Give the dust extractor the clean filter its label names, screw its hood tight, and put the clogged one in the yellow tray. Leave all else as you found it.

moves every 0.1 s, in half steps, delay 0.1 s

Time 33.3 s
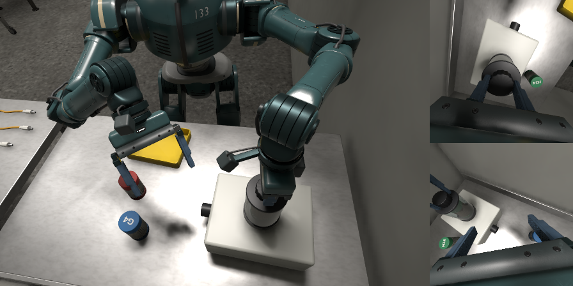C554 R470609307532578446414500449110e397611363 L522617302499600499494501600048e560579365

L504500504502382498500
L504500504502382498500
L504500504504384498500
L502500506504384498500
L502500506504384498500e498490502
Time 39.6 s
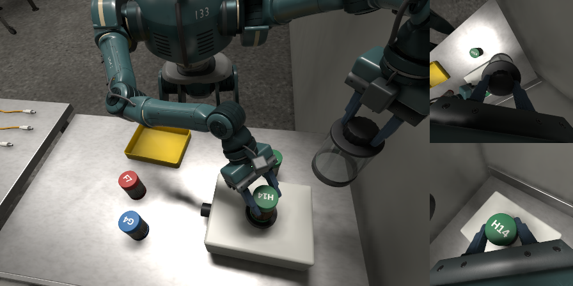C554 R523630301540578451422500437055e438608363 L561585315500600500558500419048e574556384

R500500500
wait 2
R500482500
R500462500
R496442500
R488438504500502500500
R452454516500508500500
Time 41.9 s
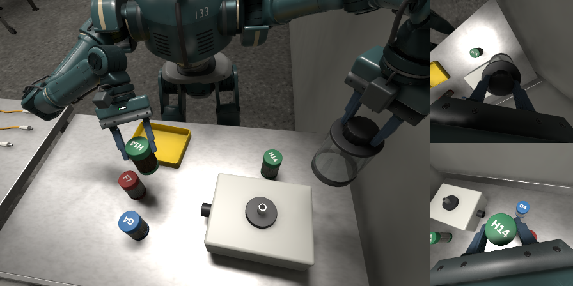C554 R449616328518578440404500471055e374612373 L561585315500600500558500419048e574556384

R488500504
hold
R500500500
hold
B499500500
B492499500
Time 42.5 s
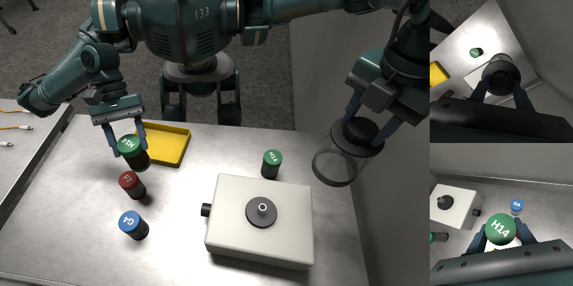C554 R445617330517578439404500473055e371612375 L561585315500600500558500419048e574556384

B478498500
B463497501
B451495501
B445495501
B442495500
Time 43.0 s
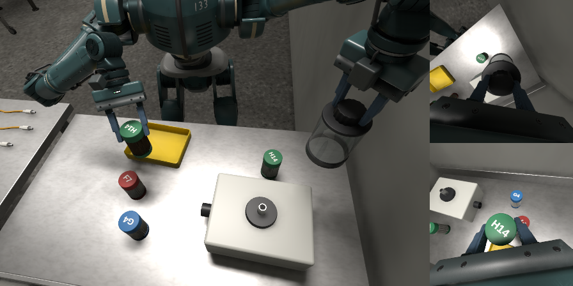C554 R444617344517578439404500473055e370612389 L560585329500600500558500419048e573556398

B445495500
B453495501
B464496501
B478498500
hold
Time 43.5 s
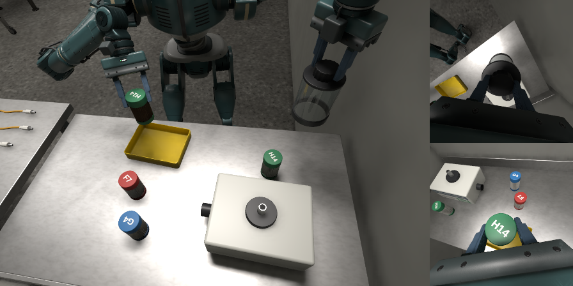C554 R441616372517577439404500473055e367612416 L557585357500600500558500419048e571556426

hold
R500518496 B500500500
R500534502
R500552504
R502566500
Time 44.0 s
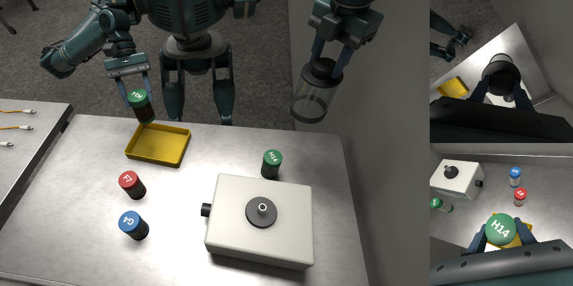C554 R441620374517578439404500473055e366614420 L557585359500600500558500419048e570556428

R502574498
R502574502
R500572502
R500566500
R500550500
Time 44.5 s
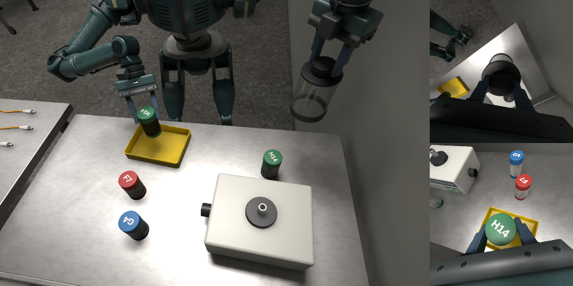C554 R441640373517577439404500473055e364624426 L557585359500600500558500419048e570556428

R500532502
R500516502
hold
hold
hold
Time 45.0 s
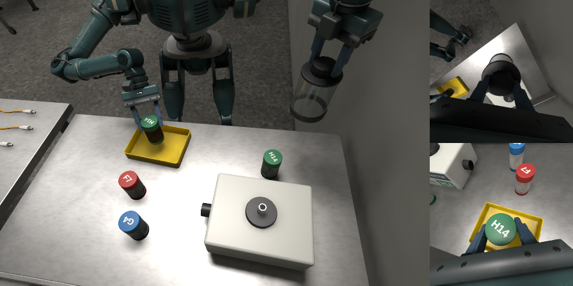C554 R441648373517578439404500473055e363627429 L557585359500600500558500419048e570556428

R500518500
R500538500
R500542500
R500536500
R500528502
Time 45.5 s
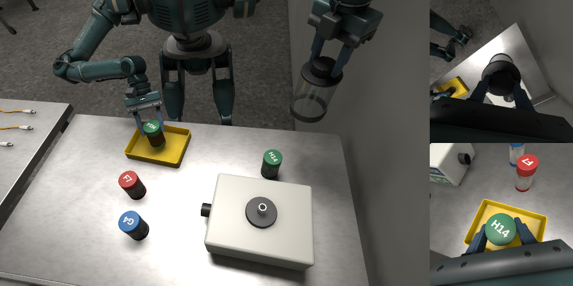C554 R441655373517578439404500473055e363629431 L557585359500600500558500419048e570556428

R500520502
R500512500
R500504500
hold
hold
R500498500500500500540
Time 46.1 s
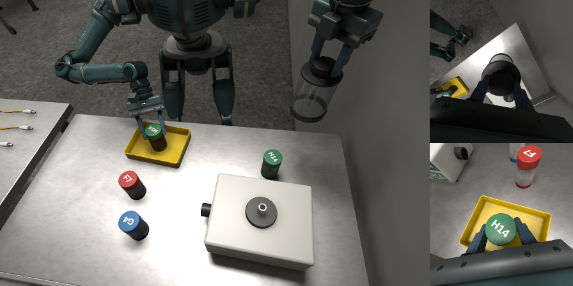C554 R441659373517578439404500473055e362631433 L557585359500600500558500419048e570556428

hold
R500500500
hold
hold
hold
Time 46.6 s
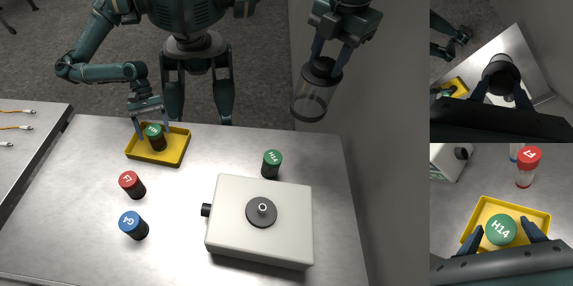C554 R441659373517578439404500473085e362631433 L557585359500600500558500419048e570556428

hold
hold
R498488502
R498466504
R498440506
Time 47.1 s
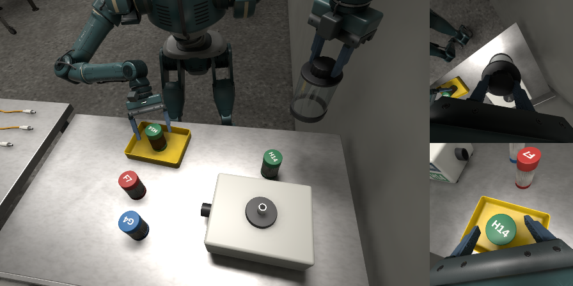C554 R441657374517578439404500473095e362631433 L557585359500600500558500419048e570556428

R498416512
R496402516e502456470
R494402518
R492416516
R496438514
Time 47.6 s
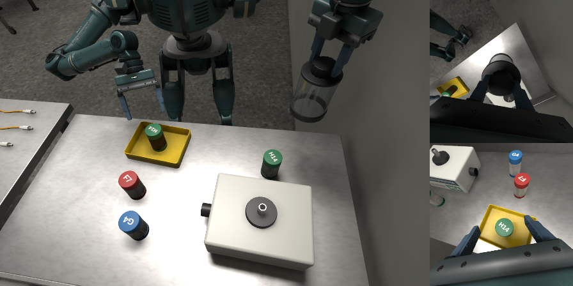C554 R440634378517577439404500473095e362622427 L557585359500600500558500419048e570556428

R498464510
R500486504
hold
hold
B504500500
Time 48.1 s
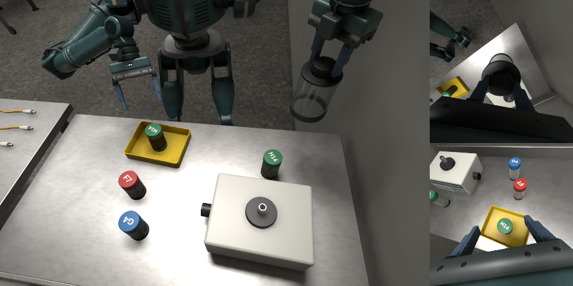C554 R440627379517578439404500473095e363618424 L557585359500600500558500419048e570556428

B514502500
B529503500
R500502496 B543505500
B553506500
B557507500
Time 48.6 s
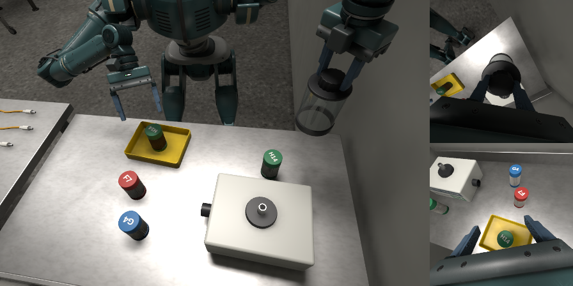C554 R441627365517578439404500473095e364618413 L558585345500600500558500419048e572556417

B557507500
B552506501
B543505501
B531503500
B516501500
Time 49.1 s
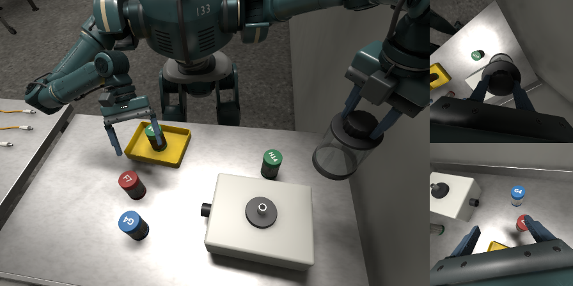C554 R445627337517578440404500473095e368618384 L562586317500600500558500419048e575556388

hold
hold
hold
hold
hold
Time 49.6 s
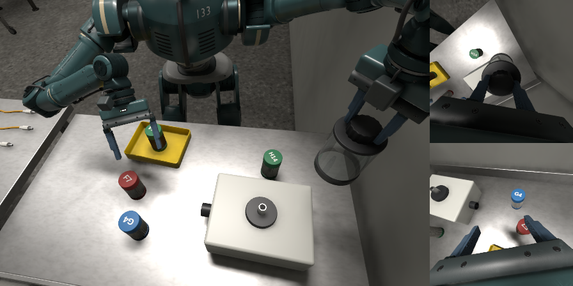C554 R445627335517578439404500473095e368618380 L562585316500600500558500419048e576556385

hold
R516504504500496500500
R538508508500492500500
R564512511500486500500
R586518515500482500500
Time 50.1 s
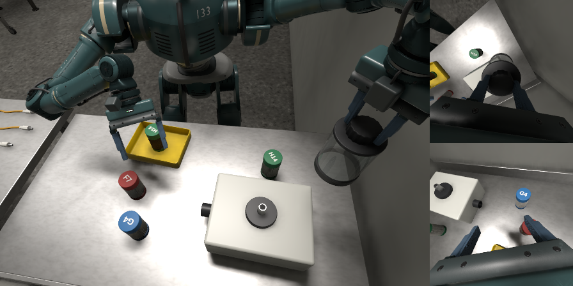C554 R451628336520578440405500469095e371619378 L562585315500600500558500419048e576556384

R600522519498478498500
R608522521498476498500
R612524523500476498500
R612524523500476498500
R610524523498474498500
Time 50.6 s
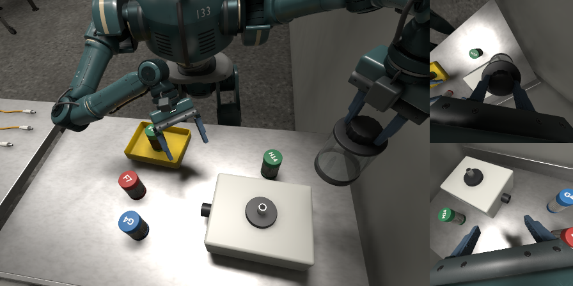C554 R479634341533577445414500449095e390623369 L562585315500600500558500419048e576556384

R610522521498474500500
R610522521500476500500
R610522523500476498500
R608524523500474498500
R606524523498476498500
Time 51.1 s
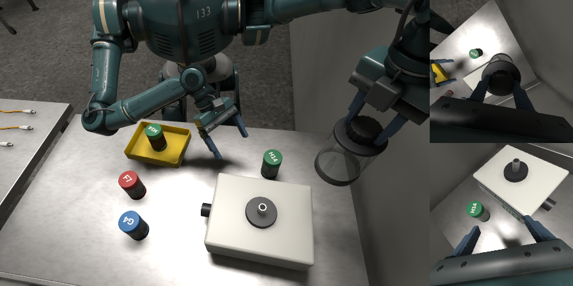C554 R509641347544577454428500431095e412625365 L562585315500600500558500419048e576556384

R596520519498478498500
R578514515500482498500
R550510510500488498500
R528506506500494498500
R512502502
